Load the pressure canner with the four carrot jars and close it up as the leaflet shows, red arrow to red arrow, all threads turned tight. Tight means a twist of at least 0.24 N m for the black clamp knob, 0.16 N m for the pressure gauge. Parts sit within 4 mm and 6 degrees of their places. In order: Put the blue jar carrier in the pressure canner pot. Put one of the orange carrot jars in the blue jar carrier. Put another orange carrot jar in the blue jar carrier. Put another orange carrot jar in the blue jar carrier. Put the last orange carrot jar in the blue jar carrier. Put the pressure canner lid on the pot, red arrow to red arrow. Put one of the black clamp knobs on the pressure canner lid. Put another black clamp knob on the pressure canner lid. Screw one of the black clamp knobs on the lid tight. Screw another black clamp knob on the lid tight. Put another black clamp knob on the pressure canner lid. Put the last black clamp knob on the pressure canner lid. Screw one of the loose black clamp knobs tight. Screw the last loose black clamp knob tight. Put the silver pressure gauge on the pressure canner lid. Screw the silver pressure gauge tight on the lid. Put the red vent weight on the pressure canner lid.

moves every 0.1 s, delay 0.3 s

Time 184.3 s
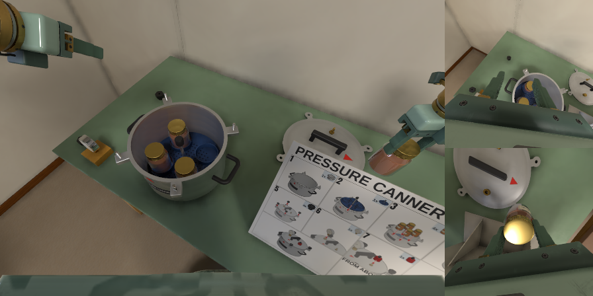C556 R603603317500600500600500502055e636547251 L433559347518568571597500476059e369543264 E500556

R445482511500502501500
R446482511501503501500
R447482511
R447482511500502500500
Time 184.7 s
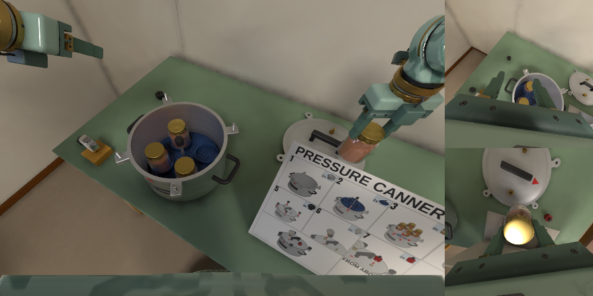C556 R580595322501600499600499498055e629551267 L433559347518568571597500476059e369543265 E500556

R447482511500503500500
R447482511
R447482510500502501500
R447482510500503501500
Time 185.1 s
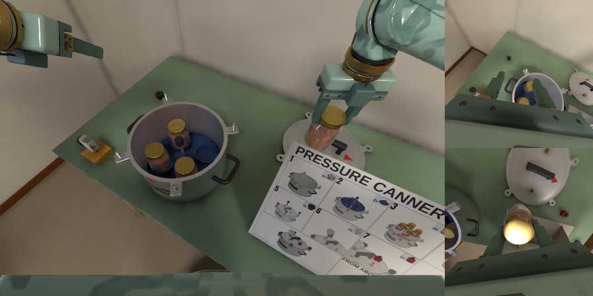C556 R557588327501600500600499494055e617549285 L433559347518568571597500476059e369543265 E500556

R447482511501503500500
R447483511501502500500
R447485511501502501500
R447491511501503501500e449495515
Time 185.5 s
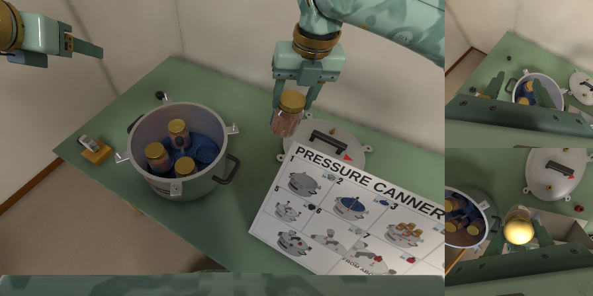C556 R534581332501600499600499490055e600542299 L433559347518568571597500476059e369543264 E500556

R447499511500503501500
R448511510500502501500
R451521510501502500500
R456530509501502500500
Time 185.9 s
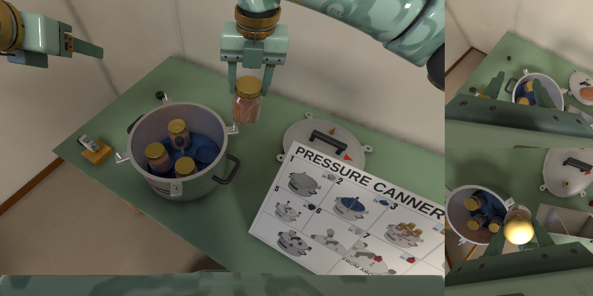C556 R511577337501600500599499486055e578537308 L433559347518568571597500476059e369543265 E500556

R464537507500502501500
R478546504
R492552502
R499555501
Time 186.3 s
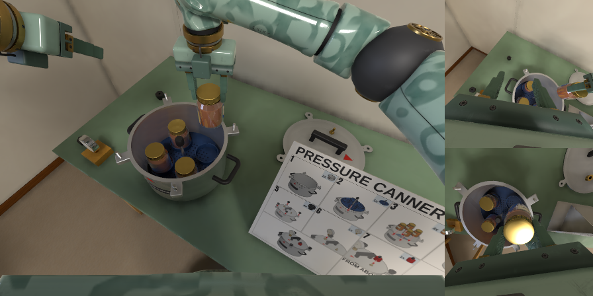C556 R491587342501600500599499483055e556542309 L433560347518568571597500476059e369543264 E500556

R501554500
R502543499
R502531499
R502517499
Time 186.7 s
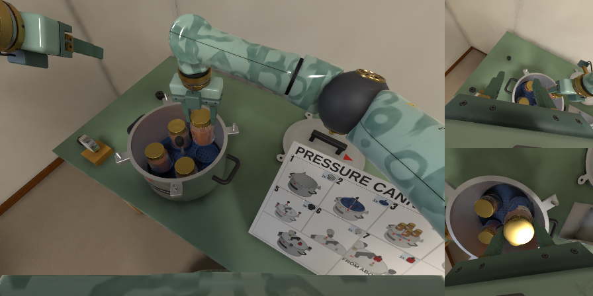C556 R486610343500600500598500482055e548556306 L433559347518568571597500476059e369543264 E500556

hold
hold
hold
hold
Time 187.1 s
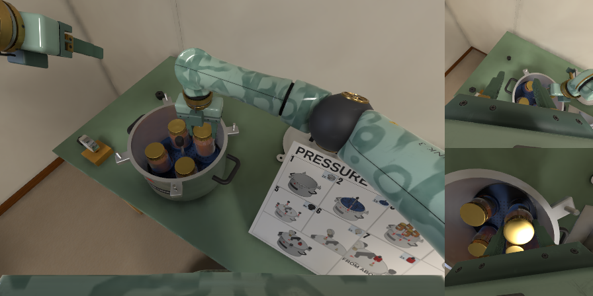C556 R487622343500600500598500483055e547564304 L433559347518568571597500476059e369543264 E500556

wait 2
R504501503501500500500
R506504506
R505508504
R501509501
R500511499
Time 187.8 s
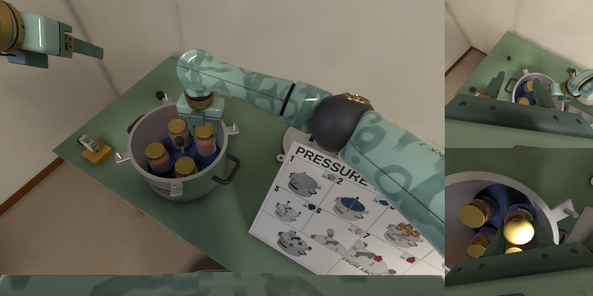C556 R488622344500600500598500483055e548564304 L433560347518568571597500476059e369543264 E500556

R500511499
R500511499
R500511499
R502510501
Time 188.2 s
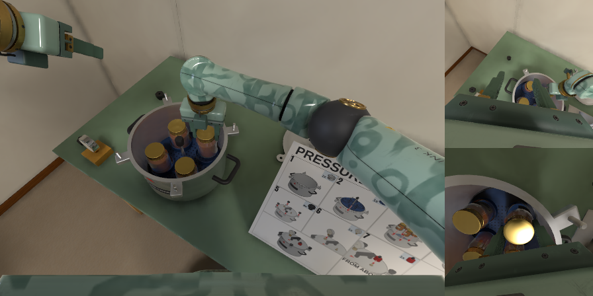C556 R488627345500600500598500483055e548566303 L433560347518568571597500476059e369543264 E500556

R503508502
R502503501
R502500501
hold
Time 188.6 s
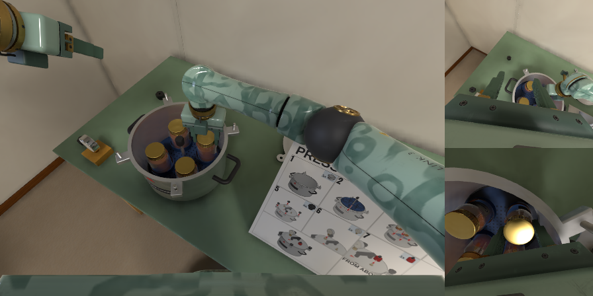C556 R488632344499600499598501483055e546569301 L433560347518568571597500476059e369543265 E500556

hold
R501499500
R500499498
hold
hold
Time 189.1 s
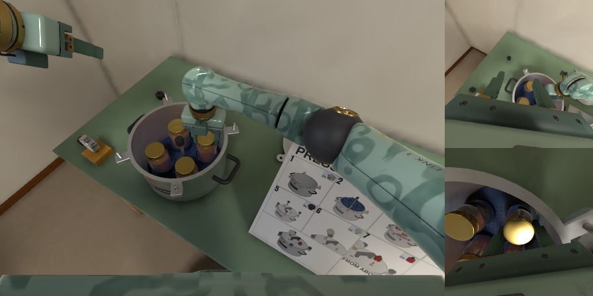C556 R488633344499600500598501483055e546569301 L433560347518568571597500476059e369543265 E500556

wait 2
R499499498
R499499497
R499499497
hold
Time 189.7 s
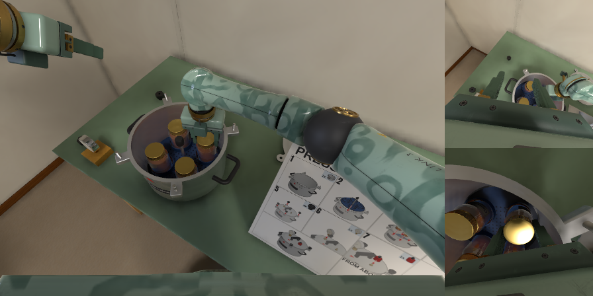C556 R488633344500600501598500483055e546569301 L433560347518568571597500476059e369543264 E500556

hold
R500500499500500500513
hold
hold
hold
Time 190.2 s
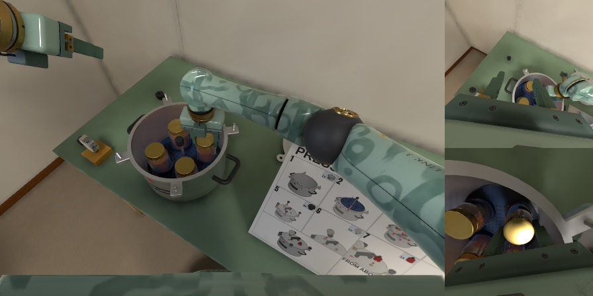C556 R487633343500600501598500483055e546570301 L433560347518568571597500476059e369543264 E500556

R500492500
R500478500
R503464500500502500500
R509454501500506500500
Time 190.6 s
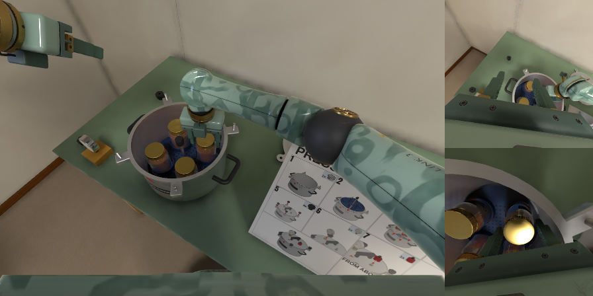C556 R487633343500600501598500483068e546570301 L433560347518568571597500476059e369543264 E500556

R522457502500513500500
R539467503500522500500
R550481504499529500497
R555494504499532500500
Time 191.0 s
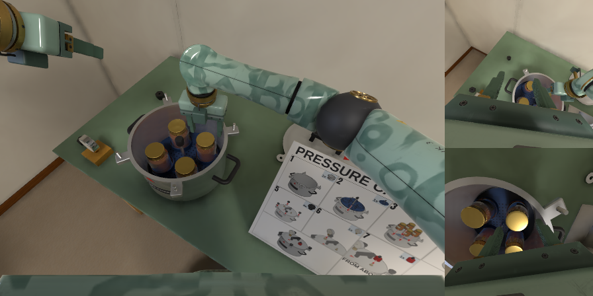C556 R490617343500600501597501476068e550564304 L433560347518568571597500476059e369543265 E500556

R556504504499532500500
R556510504499532500500
R556513504499531500500
R555513504499531500500
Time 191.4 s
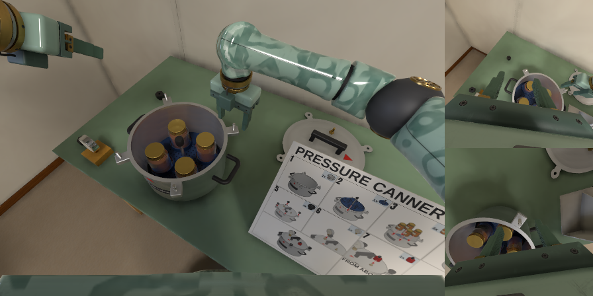C556 R511611345500600501579501439065e569559306 L433560347518568571597500475059e369543264 E500556

R556513504500531500500
R555513504500530499497
R555513504499530500500
R554513504499530500500
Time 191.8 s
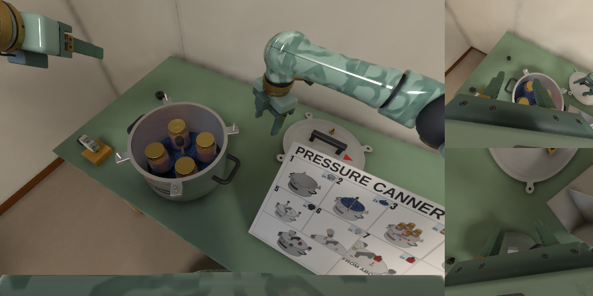C556 R535616347499600500542501409065e588560301 L433559347518568571597500475059e369543264 E500556

R553512504500530500500
R554512504500530499500
R555513504500530499500
R554513504500530500500
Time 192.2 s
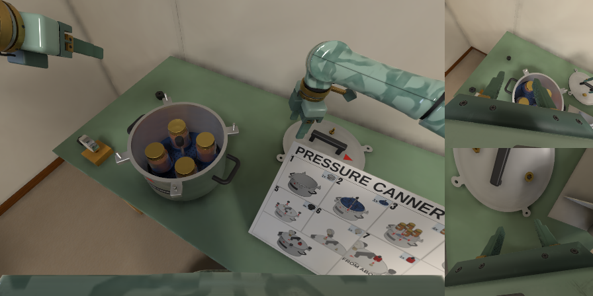C556 R558622349499600500498500400062e602560293 L433559347518568571597500476059e369543264 E500556

R547511503500526500500
R537508502500521500500
R522504501501513499500
R509502501
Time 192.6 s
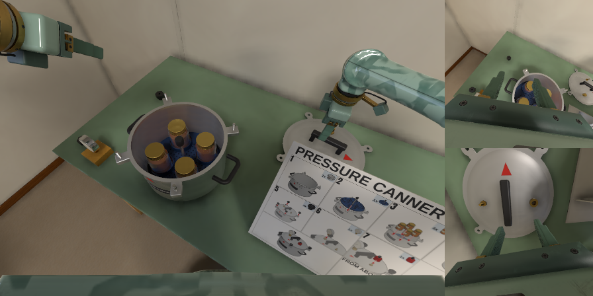C556 R582628351499600500455499411062e611561287 L433559347518568571597500476059e369543264 E500556

hold
hold
hold
hold
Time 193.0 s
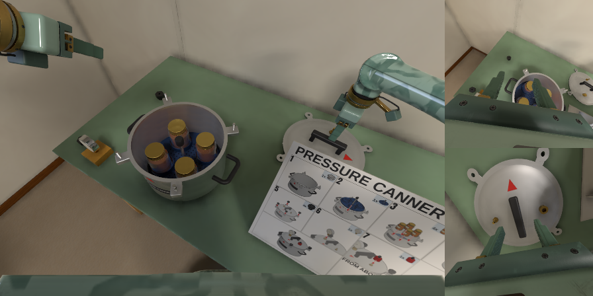C556 R590629351500600500441500419062e613561284 L433559347518568571597500476059e369543265 E500556

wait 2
R499511500
R499522501499499501489
R499529501
R499530501500500500489
R499526500
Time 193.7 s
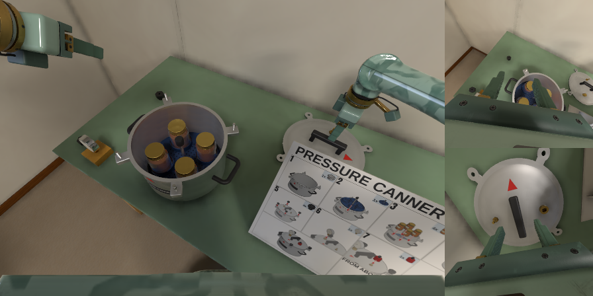C556 R590631351500600500441500419062e613562284 L433559347518568571597500476059e369543265 E500556

R500519499
R500509500
R500503500
hold
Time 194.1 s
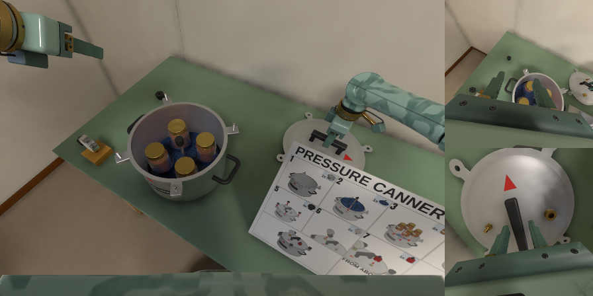C556 R589644352500600499442499419040e608567286 L433559347518568571597500476059e369543264 E500556

R500499499500500500460
hold
hold
hold
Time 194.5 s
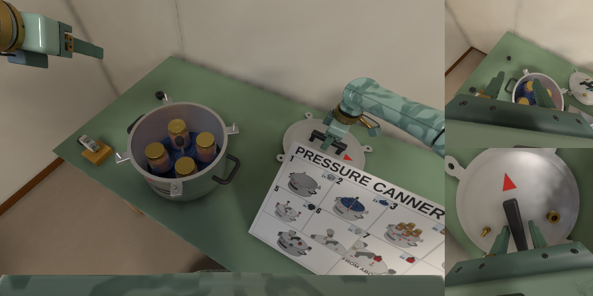C556 R589646352500600500442499419040e607569286 L433559347518568571597500476059e369543265 E500556

hold
hold
R500486500
R500470500500500500500e511483499
R500451502501502500500
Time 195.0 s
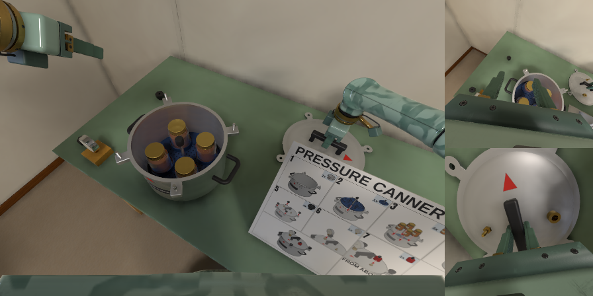C556 R589646352500600500442499419022e607569286 L433559347518568571597500476059e369543265 E500556

R499438501501504500500
R499434501501505500500
R500436501501506500500
R500439501501506501500
